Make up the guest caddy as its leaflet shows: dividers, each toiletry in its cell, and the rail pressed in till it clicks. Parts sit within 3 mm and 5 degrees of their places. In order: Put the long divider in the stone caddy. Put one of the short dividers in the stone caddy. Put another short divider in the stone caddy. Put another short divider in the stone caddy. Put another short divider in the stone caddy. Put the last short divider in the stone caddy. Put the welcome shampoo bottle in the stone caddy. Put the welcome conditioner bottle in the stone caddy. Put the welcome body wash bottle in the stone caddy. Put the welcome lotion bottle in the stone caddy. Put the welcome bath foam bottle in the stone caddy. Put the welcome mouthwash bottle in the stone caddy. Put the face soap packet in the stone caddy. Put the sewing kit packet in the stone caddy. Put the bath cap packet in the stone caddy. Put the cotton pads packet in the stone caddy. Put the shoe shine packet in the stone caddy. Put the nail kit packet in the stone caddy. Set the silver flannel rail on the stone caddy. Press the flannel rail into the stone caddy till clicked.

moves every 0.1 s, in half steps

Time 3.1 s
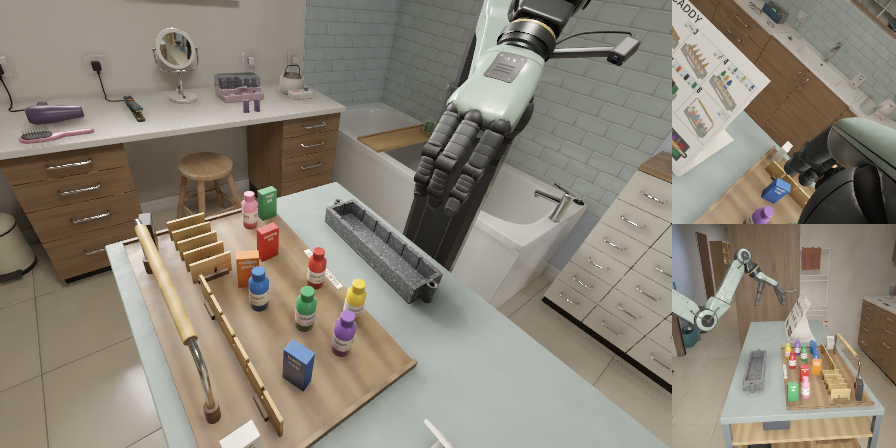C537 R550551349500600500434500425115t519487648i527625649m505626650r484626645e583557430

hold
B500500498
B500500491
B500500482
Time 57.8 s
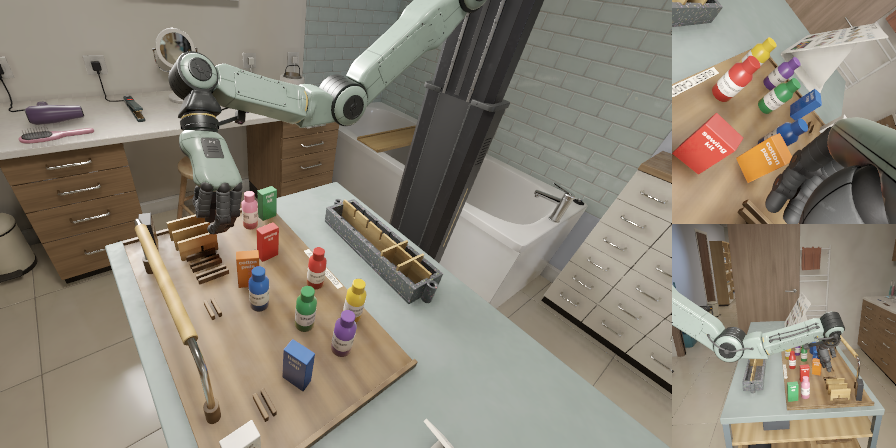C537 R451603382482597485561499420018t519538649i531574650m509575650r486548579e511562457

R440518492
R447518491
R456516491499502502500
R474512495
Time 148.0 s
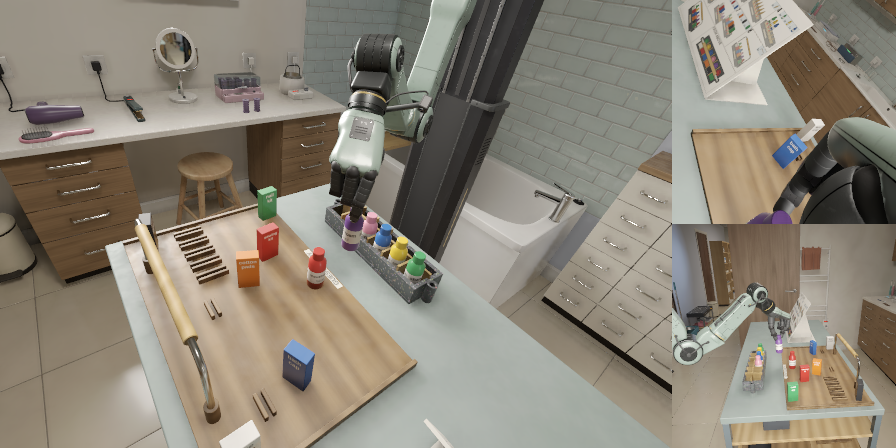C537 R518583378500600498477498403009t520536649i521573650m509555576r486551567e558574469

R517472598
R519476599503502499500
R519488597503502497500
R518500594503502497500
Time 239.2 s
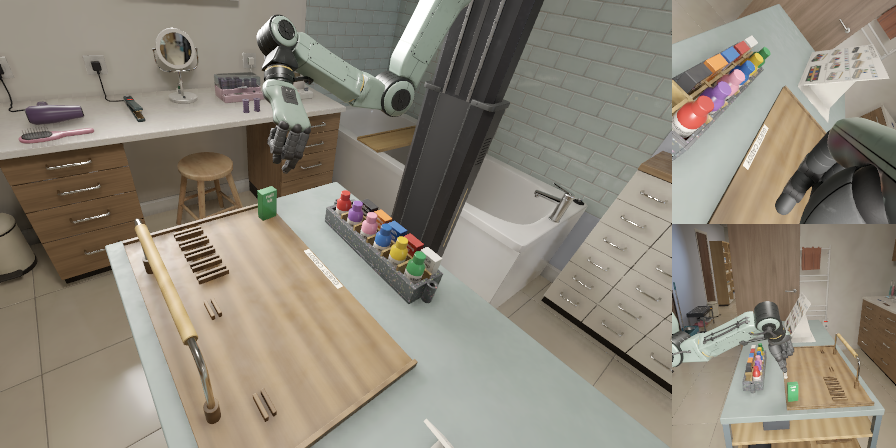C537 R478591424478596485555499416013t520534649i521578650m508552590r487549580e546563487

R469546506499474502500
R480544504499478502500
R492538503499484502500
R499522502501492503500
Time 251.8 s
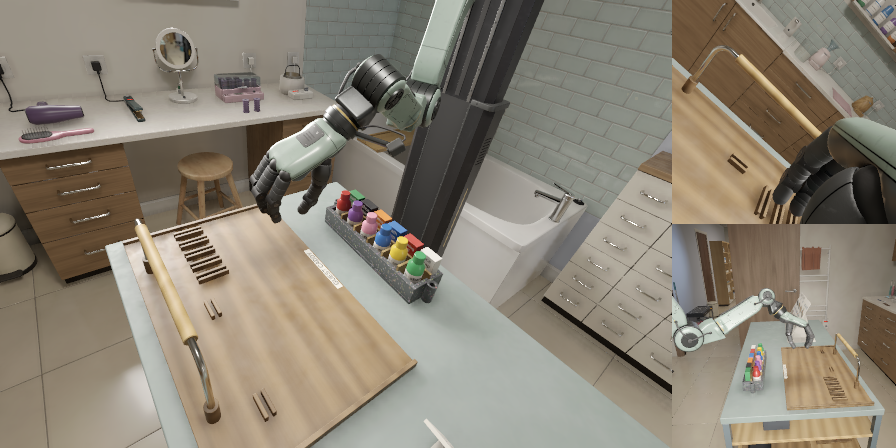C537 R486588375483598505418489444038t519528649i527585650m505586650r484587646e558561464

R436484429487496500500t500502499i500497499m500498499
R431492429488496503500t500501500i500498500m500499500
R431496429488498503500t500502500i500498500m500499500
R431496429488498501500t501508499i500495500m500497500
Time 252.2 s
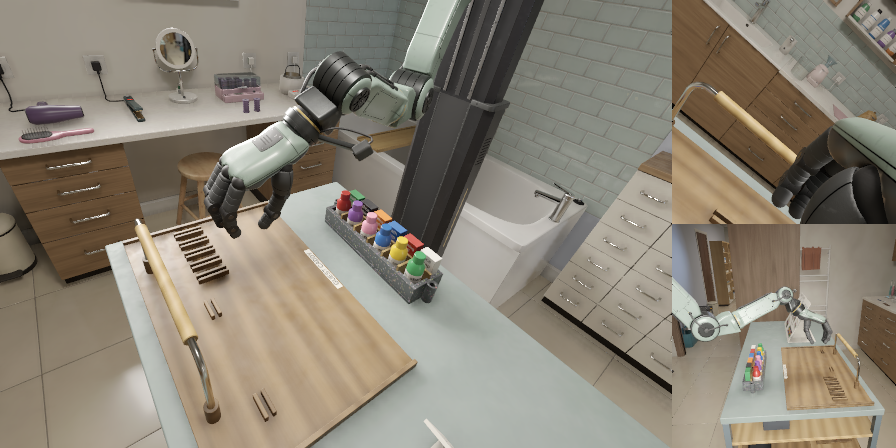C537 R471585358483599497419484443034t519529649i527582650m505583650r484583646e547552452

R433498430488496501500t500501500i500499500m500499500
R433500434488496501500t500498500i500502500
R442502440491498500500
R449500448493498501500
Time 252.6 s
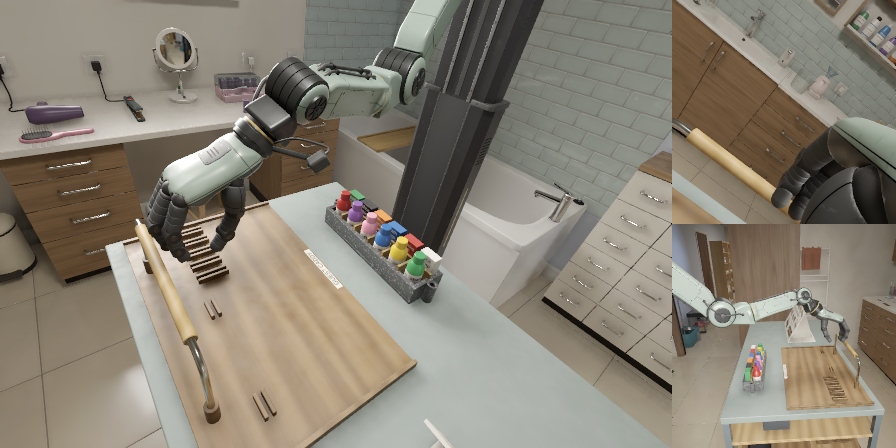C537 R457585343484598491420481442033t520530648i527582650m505582650r484583646e536540441

R456502456
R466504464495500502500
R479504475
R490502489
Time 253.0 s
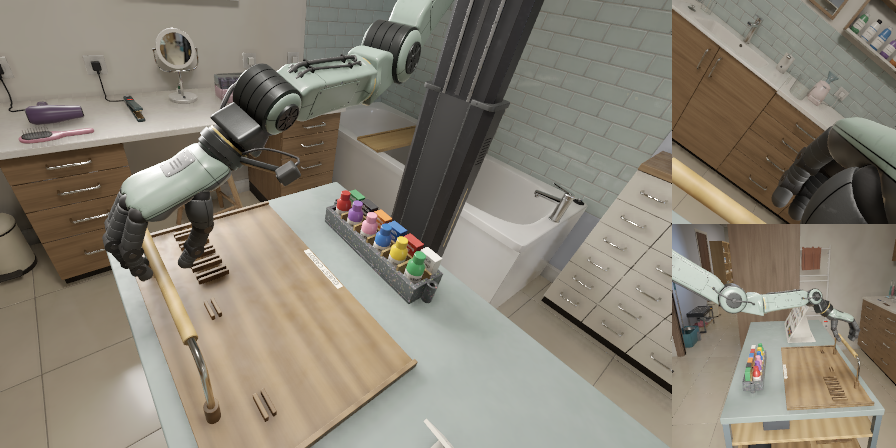C537 R449586335483598488421479443034t519530648i527583650m505582650r484583646e529528433

R499500497
hold
hold
hold
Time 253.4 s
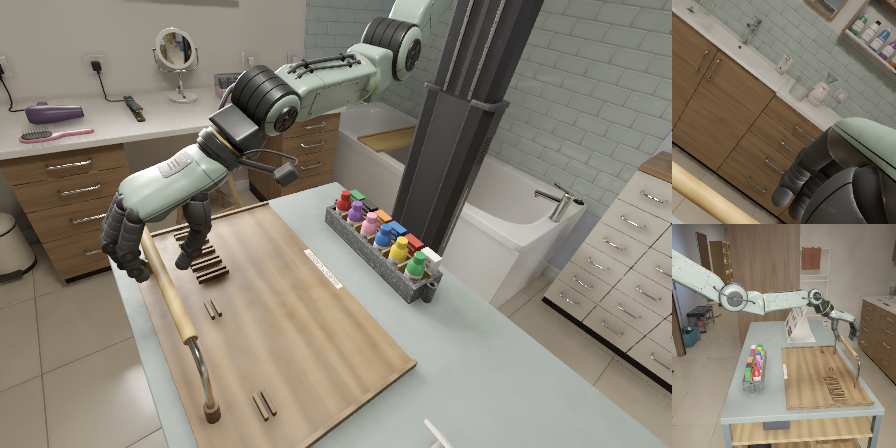C537 R449586335483598487421479443034t519530648i527583650m505582650r484583646e529528433

hold
R501500498
hold
hold
hold
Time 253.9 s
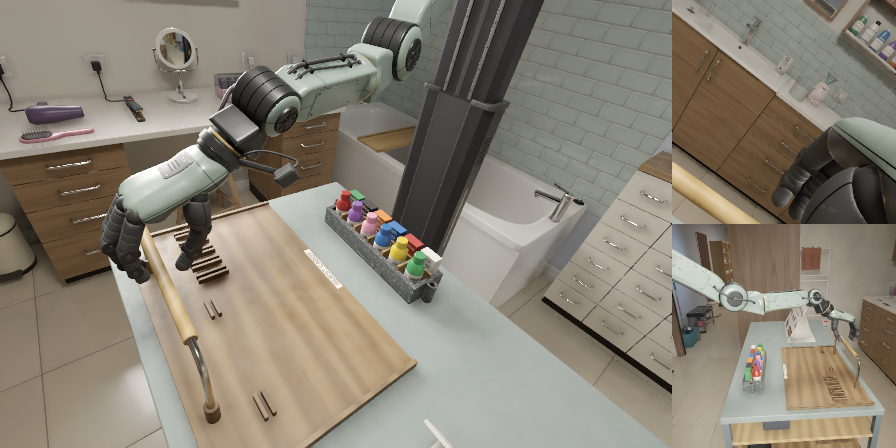C537 R449586334483598487421479443034t519530648i527583650m505582650r484583646e529527433

R500512500
R498526499
R496528498
R495526498
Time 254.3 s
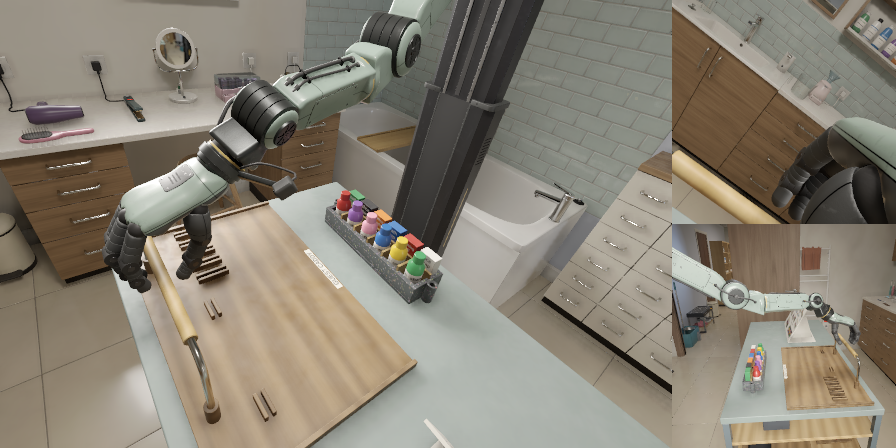C537 R448591334483598488421479443034t519530648i527583650m505582650r484583646e528526431

R497520497
R499510497
R500504500
hold
hold
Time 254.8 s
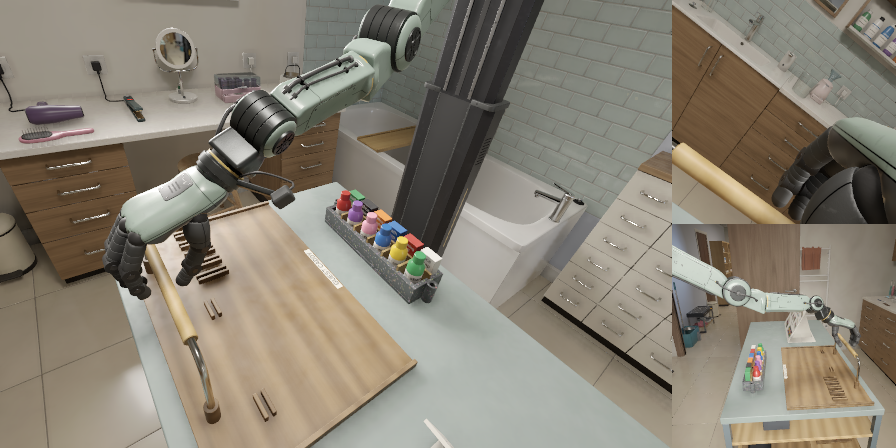C537 R448593334483598487421479443034t519530648i527583650m505582650r484583646e527523430

hold
Rt500501500i500498500m500499500r500498500
Rt500504500i500495500m500495500r500495500
Ri500495500r500495500
R500500500500498500500t500504500i500495500m500495500r500495500
Rt500503500i500495500m500495500r500495500
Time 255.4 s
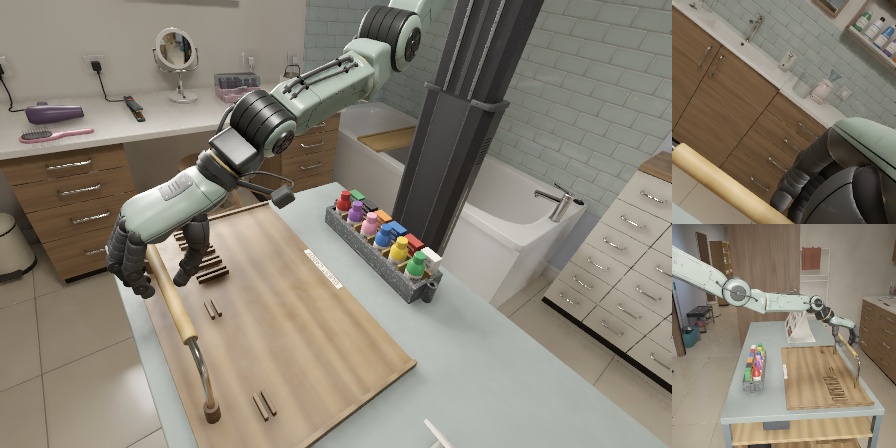C537 R448593334483598487421479442025t520534648i527577650m505577650r484578646e527523430

Rt500503500i500495500m500495500r500495500
Rt500503500i500495500m500495500r500494500
Rt500504500i500494500m500495500r500494500
Rt500504500i500494500m500495500r500494500
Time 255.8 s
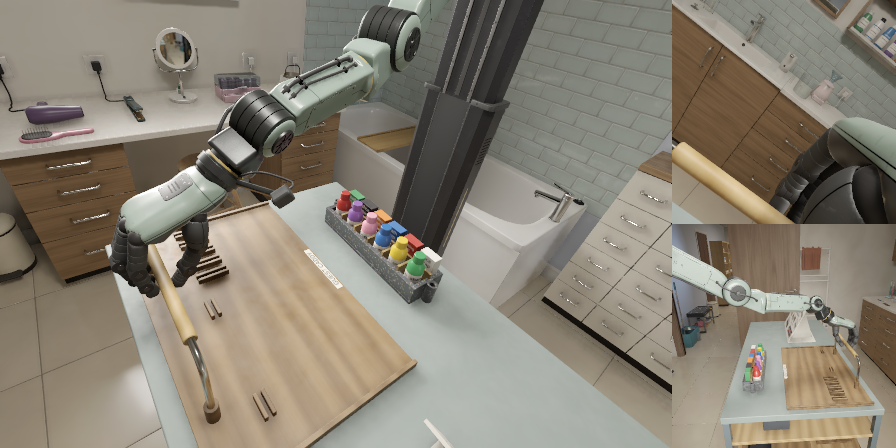C537 R448593334483598487421479442015t520537649i527571650m505571650r484571646e527523430

Rt500499500i500494500m500495500r500497500
Rt500503499i500497499m500499499
Rt501511497i500495498m500499499r500498499
Rt501519494i500493496m500498498r500497499
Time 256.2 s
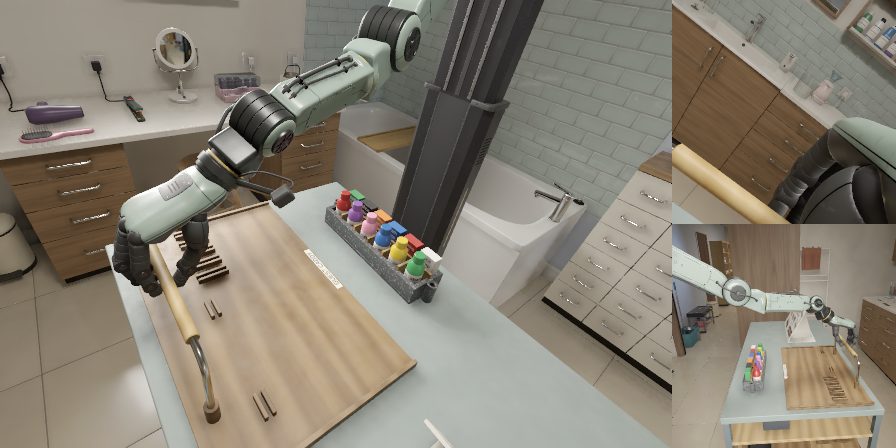C537 R448593334483598487421479442013t520536649i527568650m505569650r484569646e527523430

Rt502520494i500492496m500497498r500496499
Ri499491497m500496499
Rt501517495m500496499r501495498
Ri499490497
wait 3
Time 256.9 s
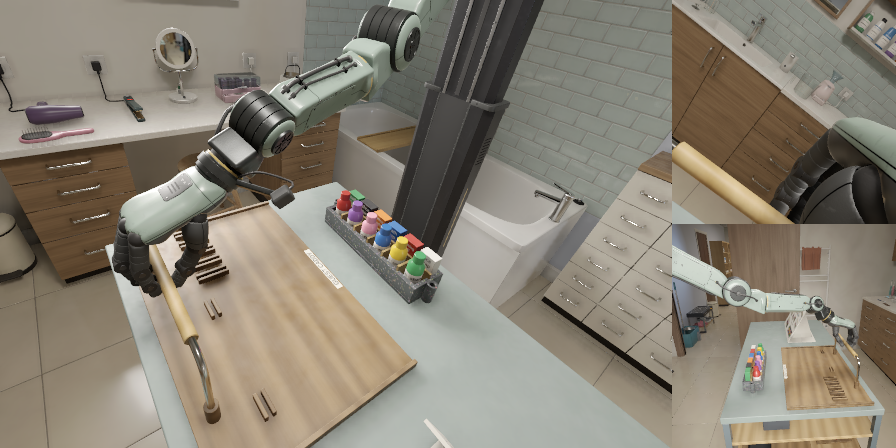C537 R448594334483598487422479442011t520538648i527568650m505569650r484569646e527523430

hold
R500496500
hold
hold
hold
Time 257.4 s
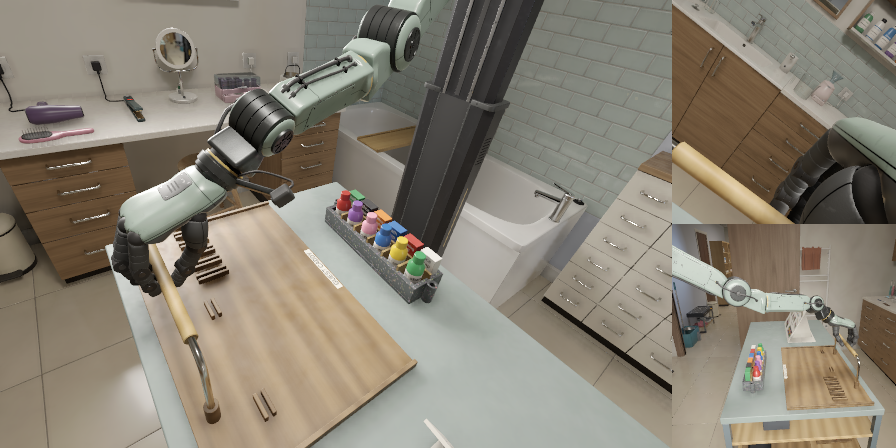C537 R448593334483598487422479442011t520538648i527568650m505569650r484569646e527523430

R499484502
R499468502
R502460501
R502458501
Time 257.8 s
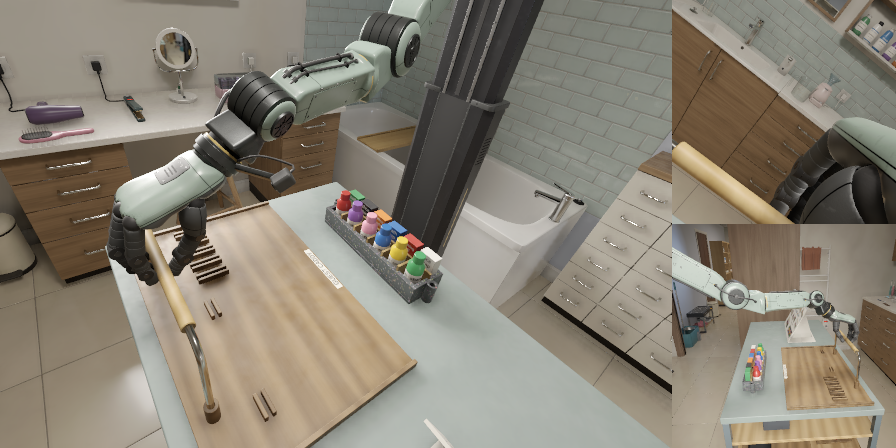C537 R448586334483598487422479442011t520538648i527568650m505569650r484569646e528526432

R500458500
R500466500
R500482500
R500494500
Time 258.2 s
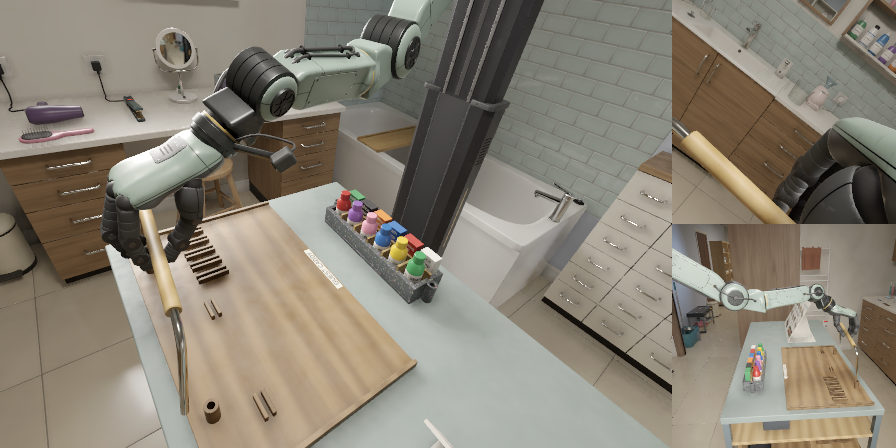C537 R448580334483598487421479442009t520540648i527568650m505568649r484567645e529527432

hold
hold
R515496511
R532496526
R548498535501500498500
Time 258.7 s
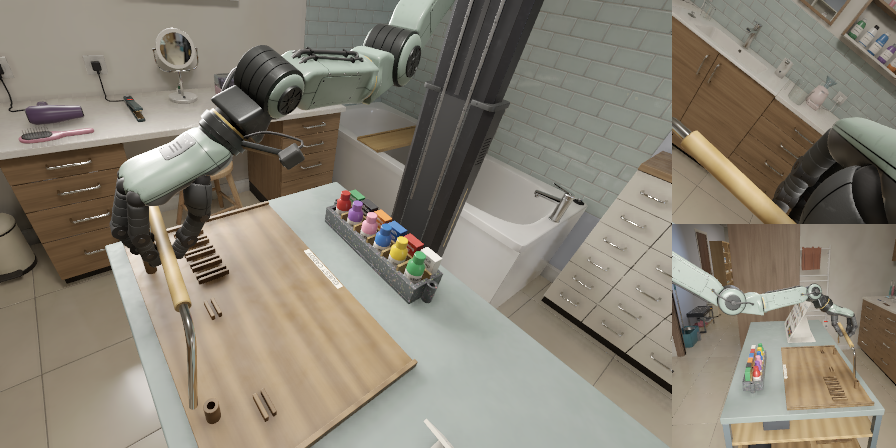C537 R451580336483598487421479442009t520540648i527568650m505568649r484567645e532532435

R554496540
R560498543503498499500
R568502549503498497500
R576502555503498497500
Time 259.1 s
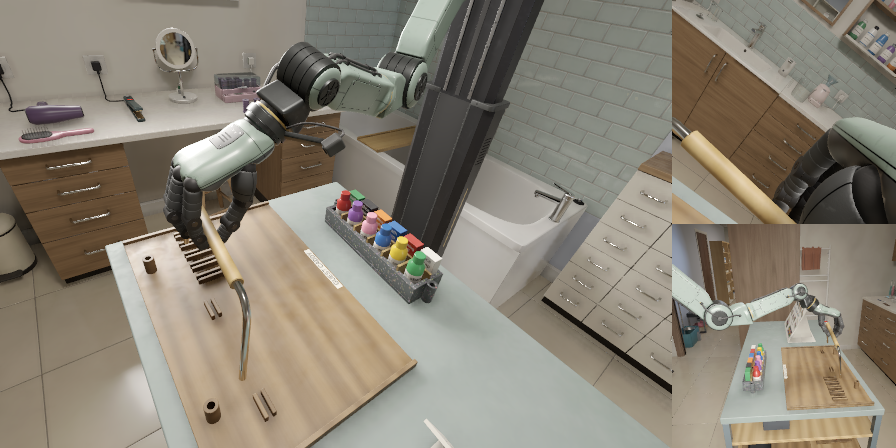C537 R462580344484598487422479441009t520540648i527568650m505568649r484567645e541546445

R583500558506496496500
R583500558506496496500
R586500557506496496500
R587500555506496496500t499515496i500490496m501496498r500498499
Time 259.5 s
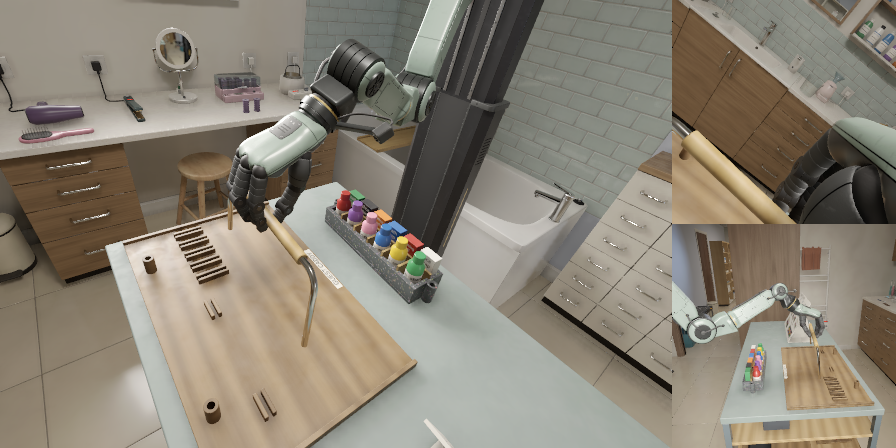C537 R483580359486598490423483438009t520540648i527568650m505568649r484567645e552556457

R586500553506498496500
R588500553506498496500
R588498553506498496500
R588500553506498496500
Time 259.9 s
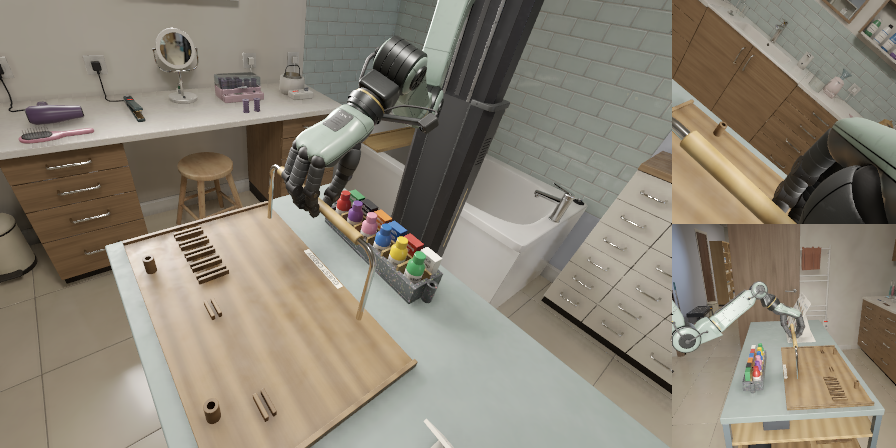C537 R503579371488599493424486437008t520540648i527567650m506567649r484567645e563563469

R587502555504498495500
R586502557505498494500
R583502558506498496500
R582504555505498498500
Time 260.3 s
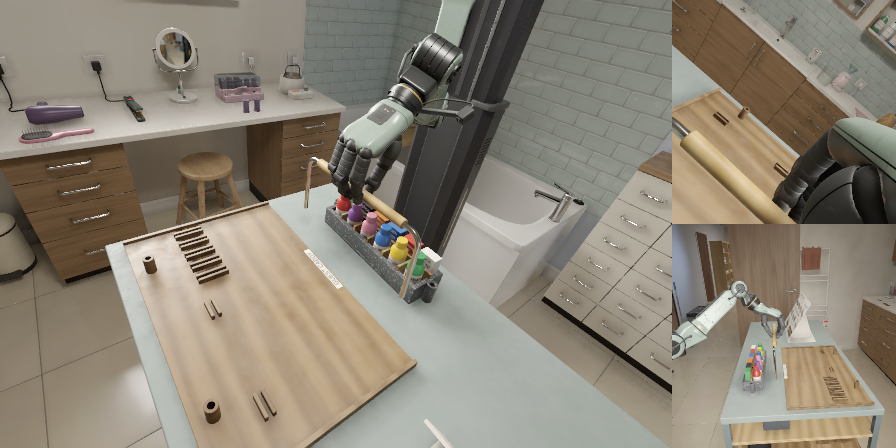C537 R520580382490599495424489436008t520540648i527567650m506567649r484567645e571567482

R581504554504498495500
R572506549
R553506538503500497500
R535506525
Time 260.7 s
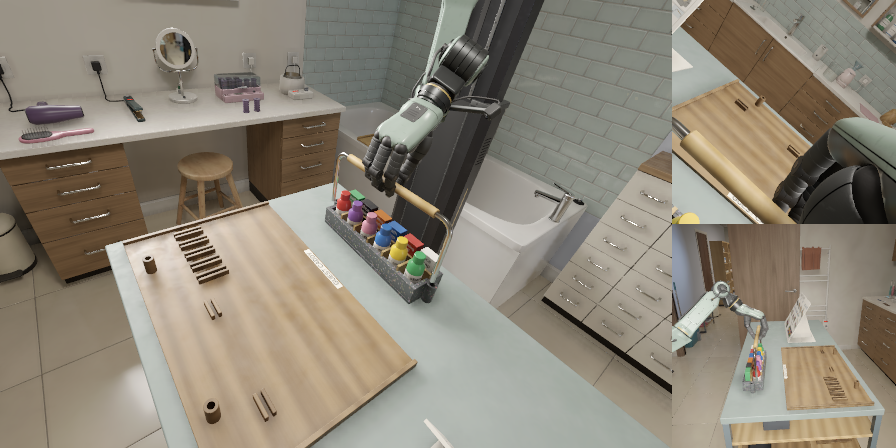C537 R536581394491600496425491434008t520540648i527567650m506567649r484567645e576569493

R517504512
hold
hold
hold
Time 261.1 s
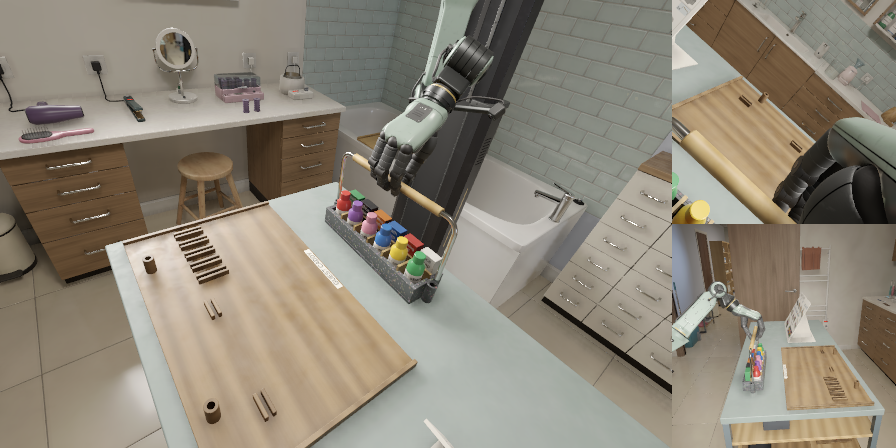C537 R540581396492600497425492434008t520540648i527567650m506567649r484567645e576569495

R500500500
hold
R500500500
R500502500
hold
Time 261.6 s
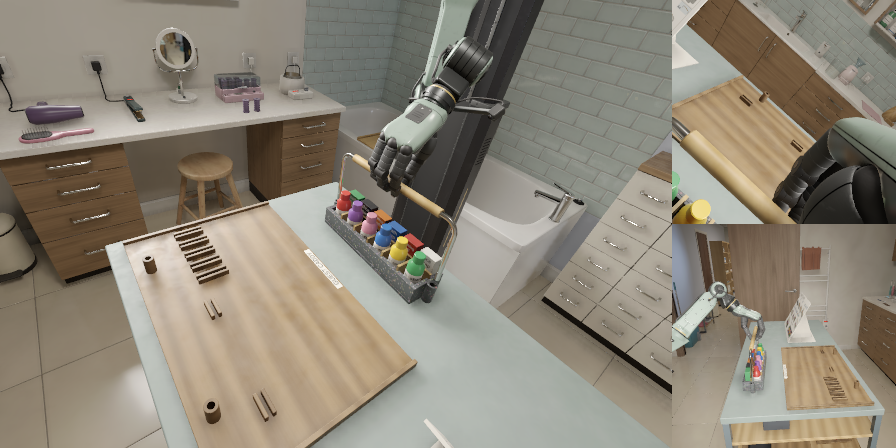C537 R540582396492600498425492434008t520540648i527567650m506567649r484567645e576569495

hold
hold
R500500500502500501500
R500502500
R500504500502502501500
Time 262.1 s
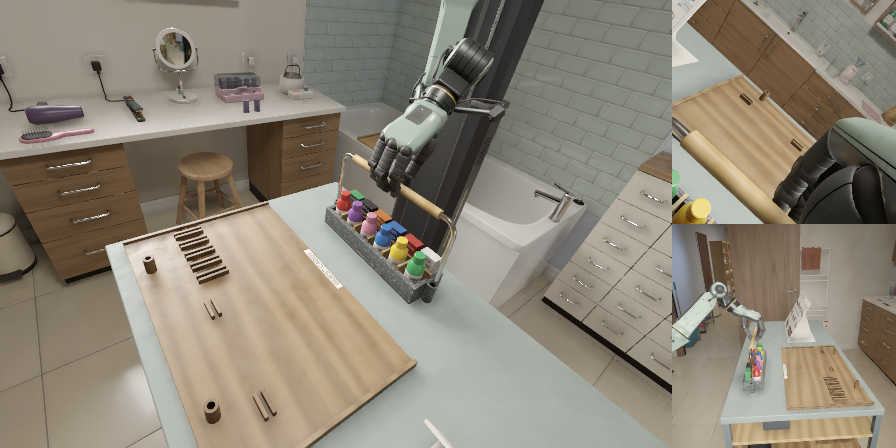C537 R540582396492600499425493435008t520540648i527567650m506567649r484567645e576569495

R500504500504502502500
hold
hold
hold
R500502500
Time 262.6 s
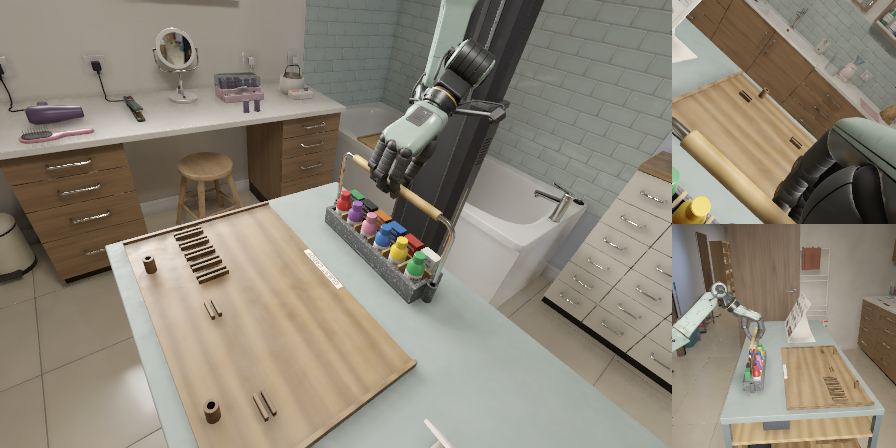C537 R540583396491600500424493435008t520540648i527567650m506567649r484567645e576569494

R500506500
R500512500
R500514500
R500512500t499516495m500497499r500499500
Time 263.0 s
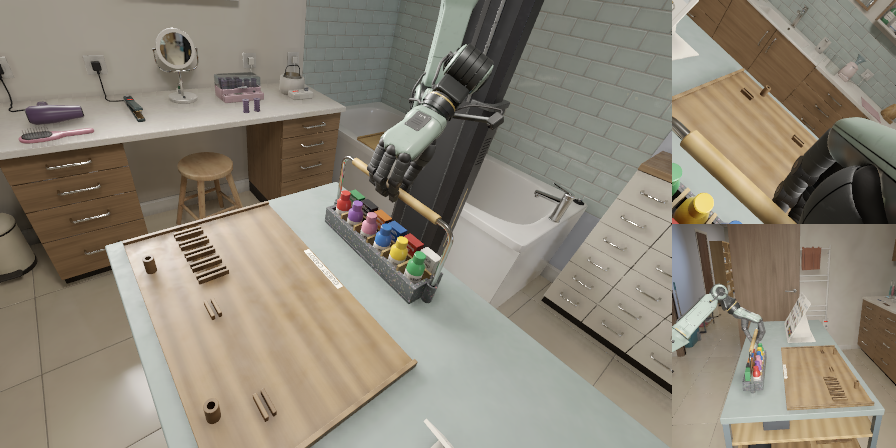C537 R540585396491600500424493435008t520540648i527567650m506567649r484567645e576569495

R500512500
hold
Rt500516495i500490497m500496499r500497499
hold
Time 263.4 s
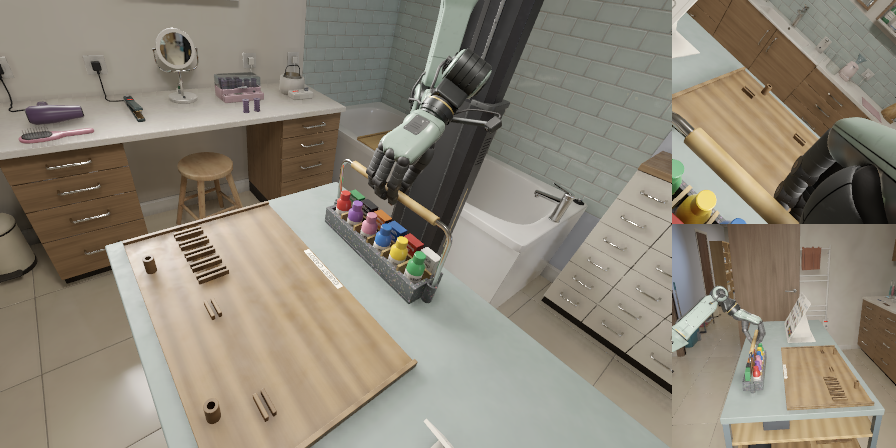C537 R539587396491600500424493435006t519542648i527567649m506567649r484567646e576569496

hold
R501492498
R501486498499502497500
R501492498
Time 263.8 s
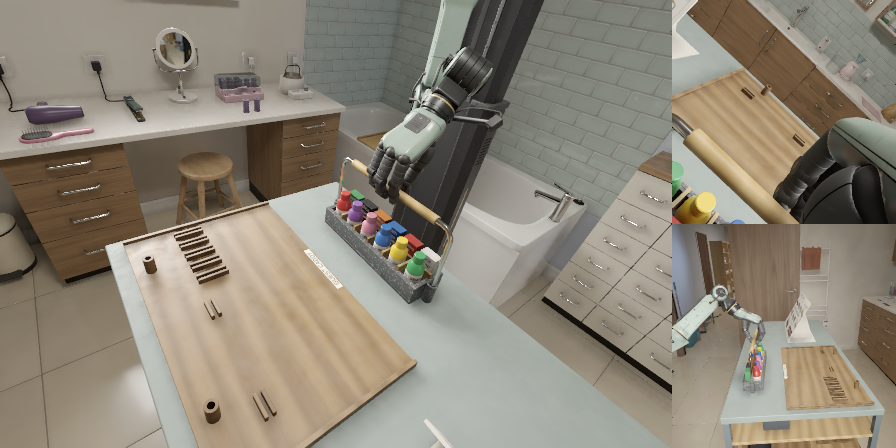C537 R540586396491600500424493435006t519541648i527567650m505567650r483567646e576569495

R501502498500500500500
R500508500
R500508500
hold
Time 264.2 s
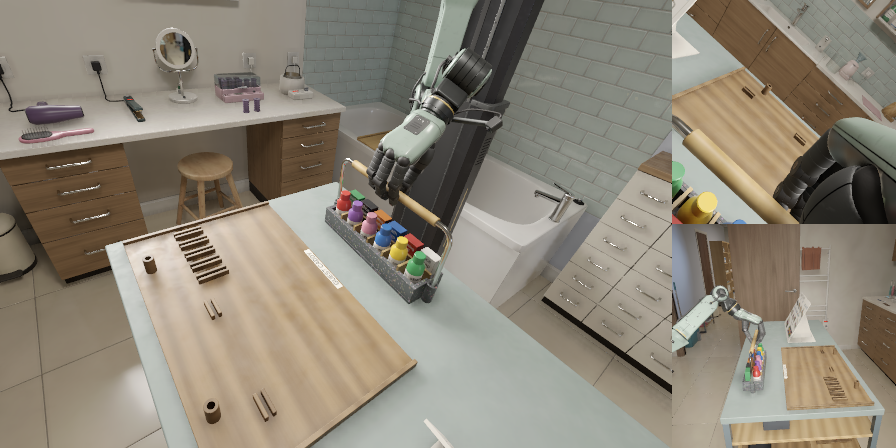C537 R540587395492600500424494435006t519542648i527567650m505567650r483567646e576569495

hold
hold
R500506500
R500510500t502515495r501497499
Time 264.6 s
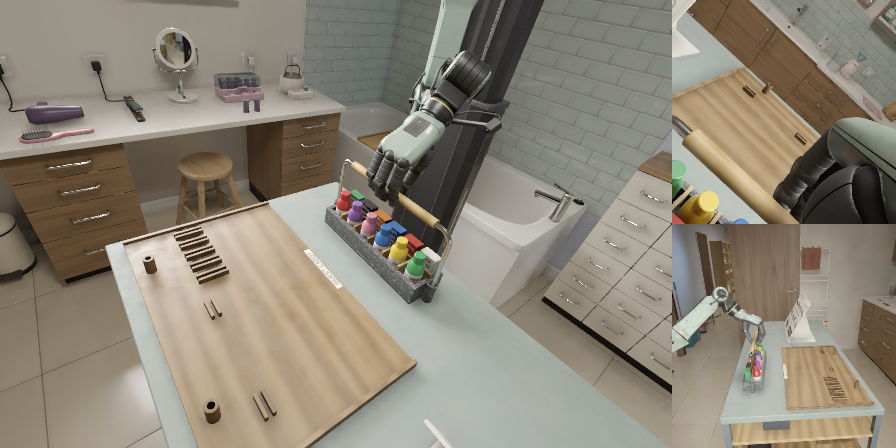C537 R540588395492600500424494435006t519542648i527567650m505567650r483567646e576569495

R500512500
R500512500
R499512502
R501510503
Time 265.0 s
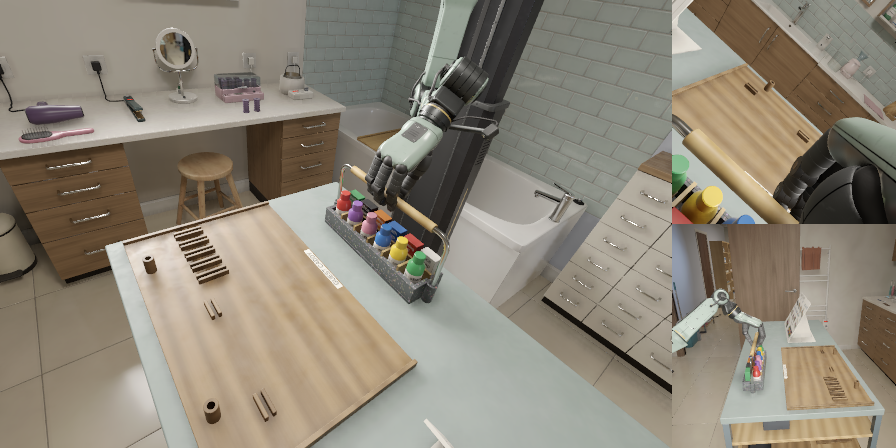C537 R540591396492600500424494435006t519542648i528567650m505567650r484567646e576569497

hold
R501500498
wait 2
R500500500t501511497i499492498r500498499
Rt500504499i500497499m500499499r500499500
Rt500499500i500501500m500501500r500501500
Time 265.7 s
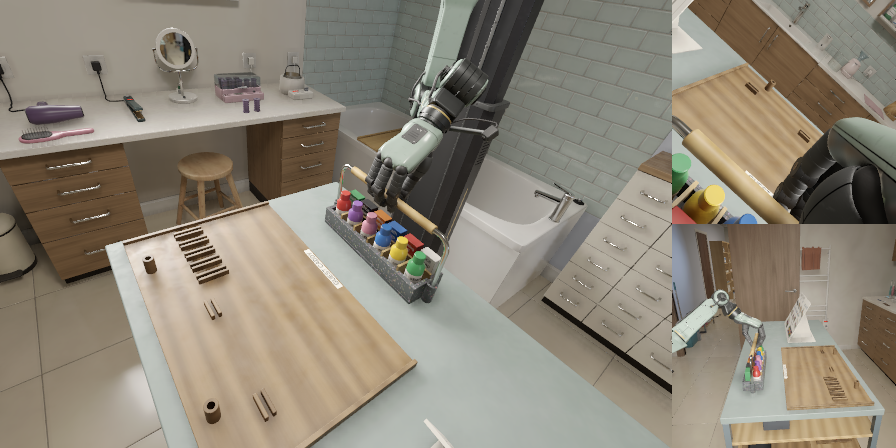C537 R540591395492600500424494435006t519542648i527567650m505566650r484567645e576569497

hold
Rt500499500i500501500m500501500r500501500
Ri500501500m500502500r500502500
Rt500497500i500503500m500503500r500503500
Rt500493500i500509500m500509500r500509500
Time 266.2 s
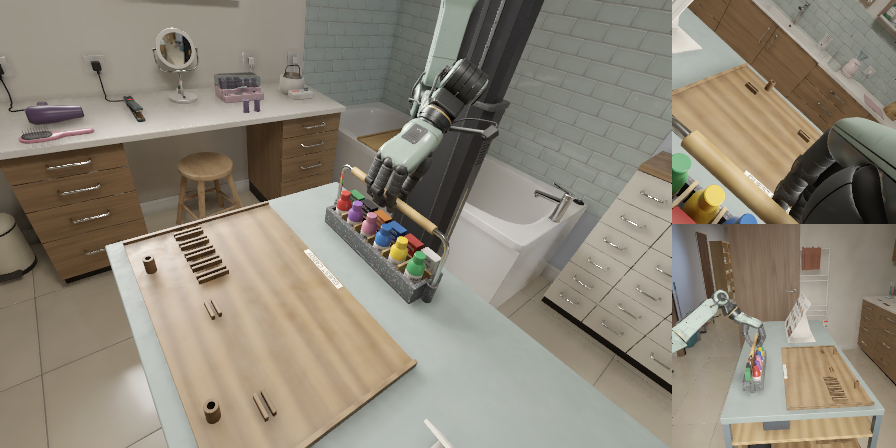C537 R540591395492600500424494435013t519538648i527570650m505570650r484570646e576569497

Rt500490500i500510500m500510500r500510500
Rt500494500
Rt500499500
Rt500502500
R499498502t500502500
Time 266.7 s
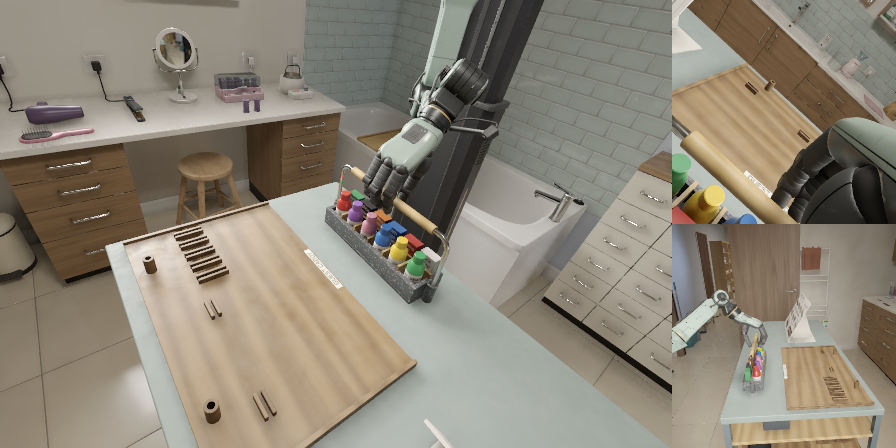C537 R540591395492600500424494435028t519531648i528579650m505579650r484579646e576569497

R497490503499504493500
R497482503498508486500
R497486503499506488500
hold
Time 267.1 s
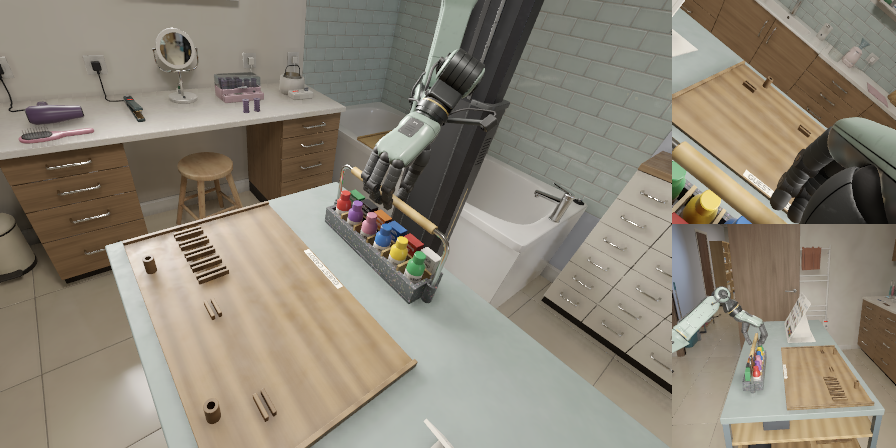C537 R539588396498600499421498438028t519532648i528579650m505579650r484580646e576569495

R500500500
hold
Ri500498500m500499501r500498500
Rt500504501i500494500m500496501r500494500
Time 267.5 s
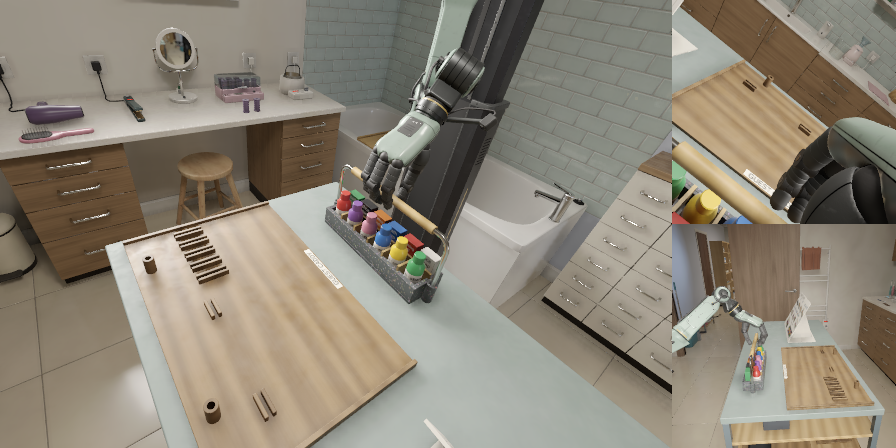C537 R540588396499600499421499438027t519532648i528579650m505579650r484579646e576569495

Rm500495500
Rt500504500i500494499m500494499r500494500
Rt500506500i500494500m500494500r500494500
Rt500503500m500495500r500494500
